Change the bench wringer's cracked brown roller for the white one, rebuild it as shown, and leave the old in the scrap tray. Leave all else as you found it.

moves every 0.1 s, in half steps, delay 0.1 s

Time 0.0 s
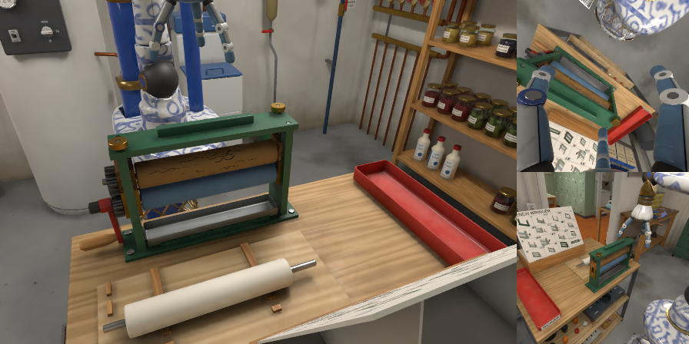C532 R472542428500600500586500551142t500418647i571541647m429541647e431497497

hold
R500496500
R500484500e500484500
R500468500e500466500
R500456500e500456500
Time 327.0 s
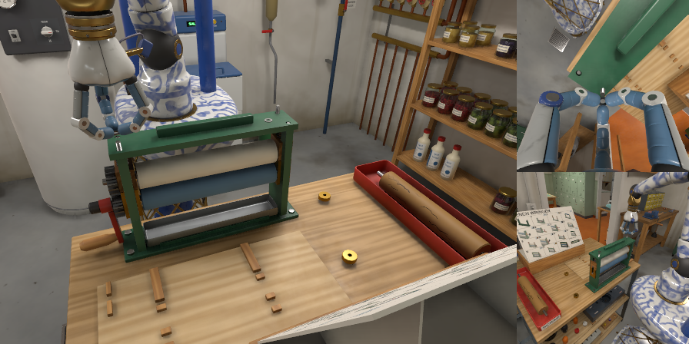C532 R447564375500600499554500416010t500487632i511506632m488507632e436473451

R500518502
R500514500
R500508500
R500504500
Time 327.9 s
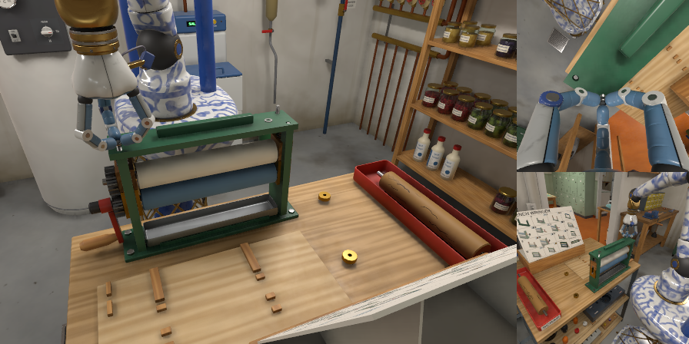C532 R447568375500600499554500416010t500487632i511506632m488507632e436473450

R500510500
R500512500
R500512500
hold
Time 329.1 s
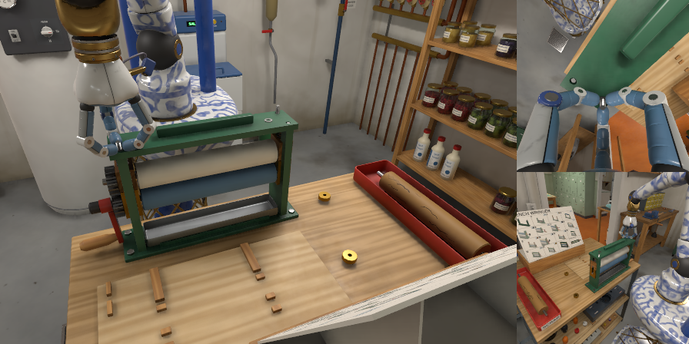C532 R447570375500600499554500416013t500485632i512507632m487507632e436473449

hold
hold
hold
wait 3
R500488500
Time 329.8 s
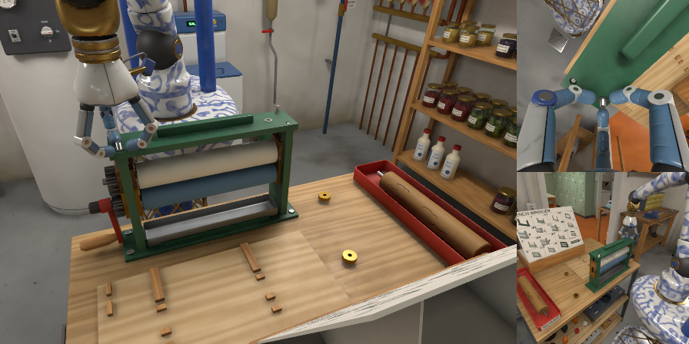C532 R447570375500600499554500416023t500480632i517509632m483510632e436473449

R500464500
R509448504
R528442513502498500500
R551454525502496500500
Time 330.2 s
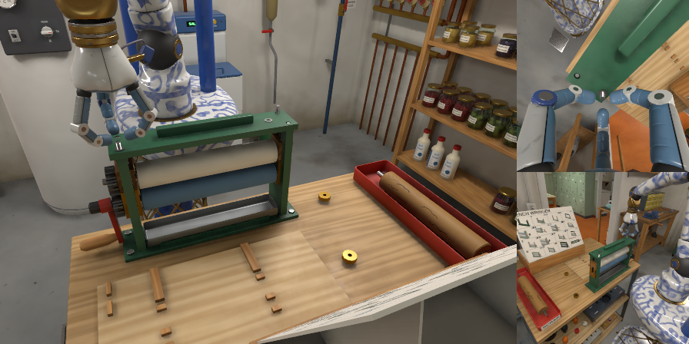C532 R447564375500600499554499416023t500480632i517509632m483510632e437472452

R575476537500496500500
R589492547
R593496548500496498500
R594496546
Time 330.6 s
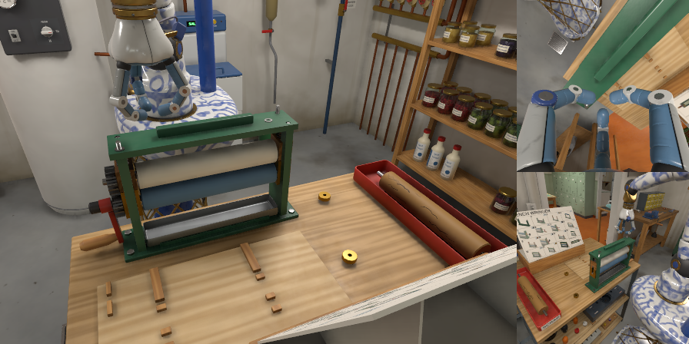C532 R465557385499600499556500417023t500480632i517509632m483510632e442470460

R594496546502496500500
R594496546
R594496546500496498500
R592496545
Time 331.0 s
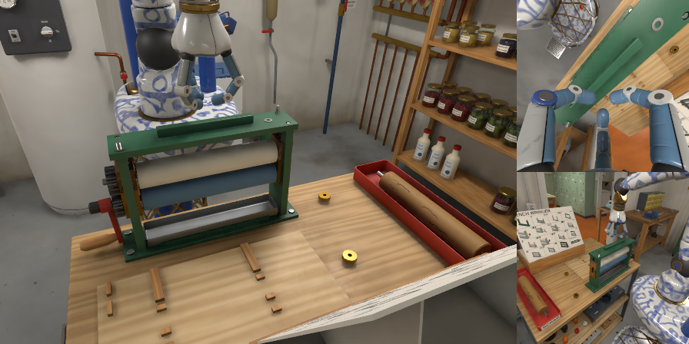C532 R485557395499600500559500419023t500480632i517509632m483510632e445470462

R592496545500498498500
R585504541500496498500
R568520533
R542526521500498498500
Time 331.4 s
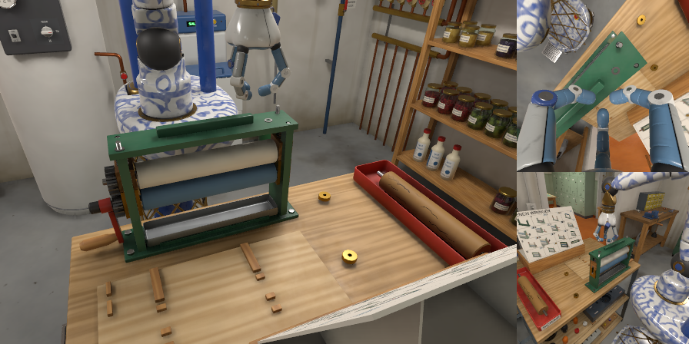C532 R504557405500600499561500421023t500480632i517509632m483510632e449471459

R518524509
R504516501
hold
hold
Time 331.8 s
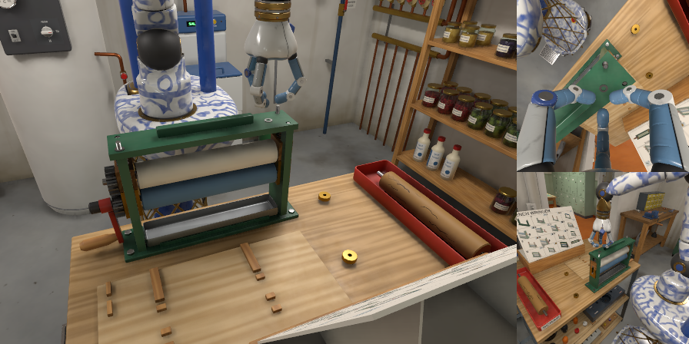C532 R508562407500600500561500421023t500480632i517509632m483510632e450472457

hold
hold
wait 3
R500506500
R500514500
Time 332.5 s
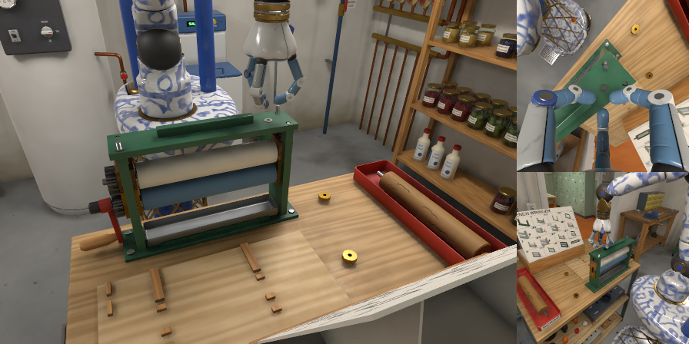C532 R508562407500600500561500421023t500480632i517509632m483510632e450472457

R500524500
R502534500
R502532500
R500526500
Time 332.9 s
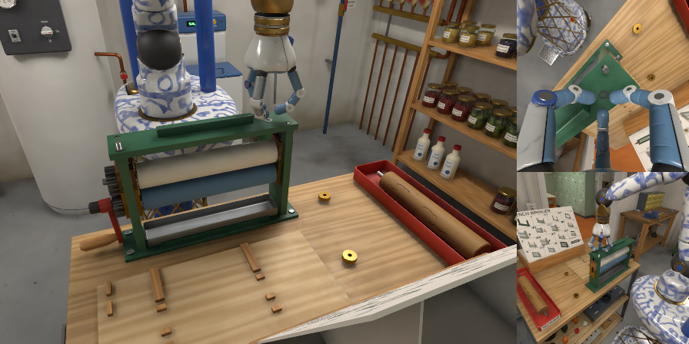C532 R508568407500600500561500421023t500480632i517509632m483510632e450472454

R500516500500500500500
R500508500
hold
Rt500500501i501501501
Rm499500501
hold
Rt500502501i498500501m501499501
Rt500505501i496498501m504498501
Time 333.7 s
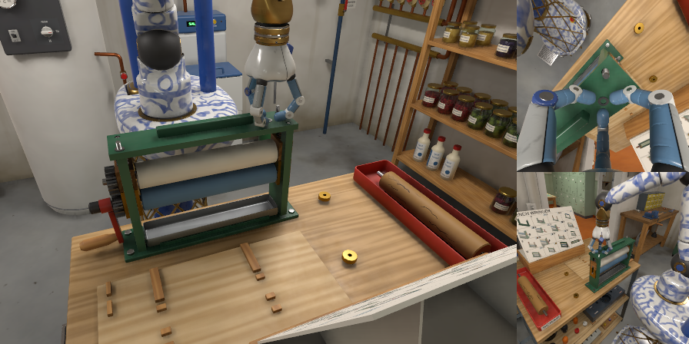C532 R508570407500600500561500421023t500480632i517510632m483510632e451473453

hold
Rt500504500i496498500m504498500
Rt500504500i496498500m504497500
Rt500504500i496498500m504497500
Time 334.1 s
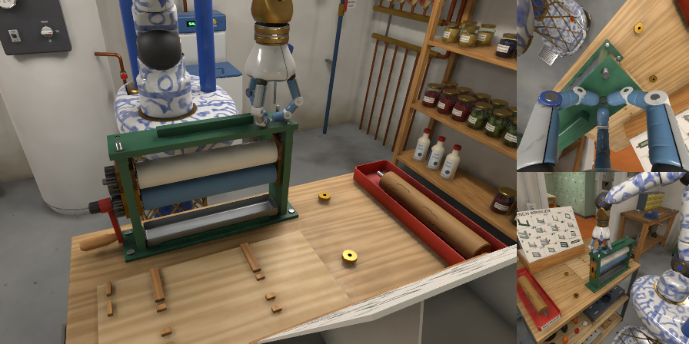C532 R508570407500600500561500421012t500486632i512507632m487508632e451473453

Rt500504501i496498501m504498501
Rt500500499i499499499m501499499
Rt500502497i496497496m504497496
hold
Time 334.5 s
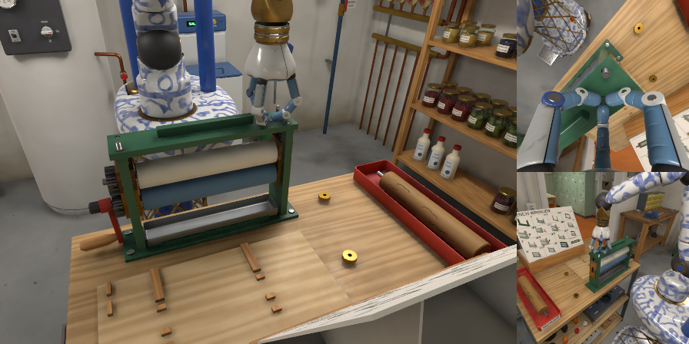C532 R508570407500600500561500421009t500488633i511507633m489507633e451473453

Ri496498497m504498497
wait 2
R500500500
R500498500
R500492500
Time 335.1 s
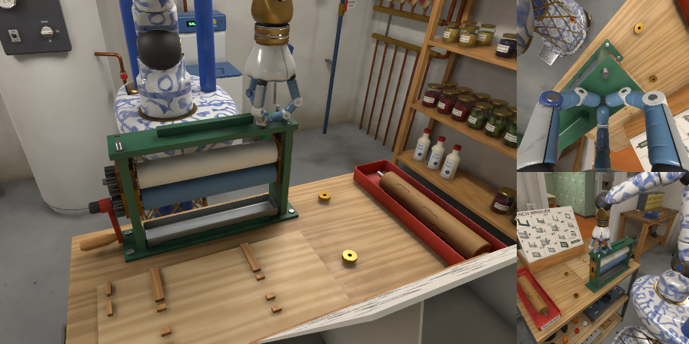C532 R508570407500600500561500421010t500487632i511506632m488507632e451473453

R500486500
R500484500
R500482500
R500476500
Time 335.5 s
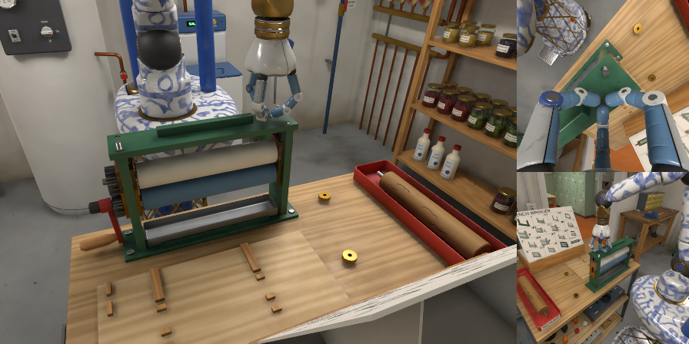C532 R508568407500600500561500421010t500487632i511506632m489507632e450472454

R500472502500492500500
R505478512500466500500
R511486523502440500500
R514494528501424502500
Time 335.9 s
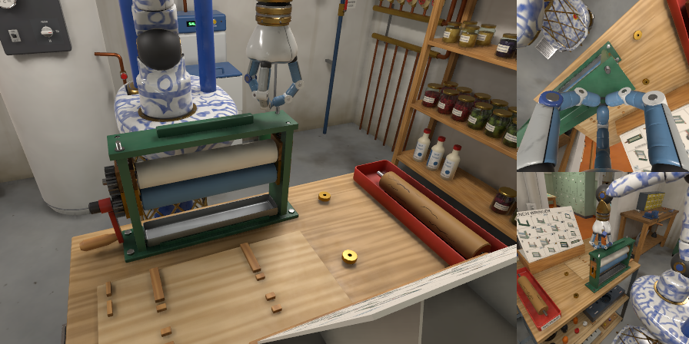C532 R509563409500600500574500433010t500487632i511506632m489507632e450472457

R514498528500420500500e496500501
R514500526500424500500
R511500523502432500500
R510500519502450500500
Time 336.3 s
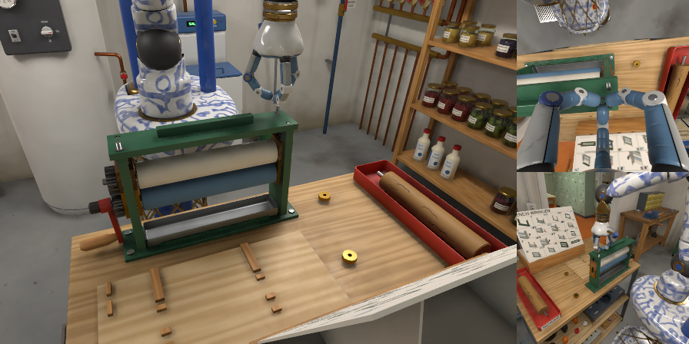C532 R512562415500600500599500484010t500487632i511506632m489507632e449471458

R505500512500468500500
R501500504500484500500
R500500502
hold
